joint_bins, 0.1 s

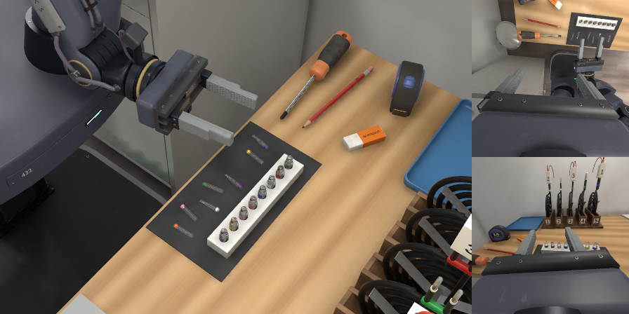R joints -93 73 -36 123 60 -59 6, 423 108 105, 98 17 -1, 17 -98 0, 60. L joints -9 -1 4 87 -20 98 11, 361 262 308, 0 0 -100, 0 -100 0, 110. Torso joints 422. Camera 737 -320 748, -35 47 -81, 79 61 2

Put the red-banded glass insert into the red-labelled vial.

done
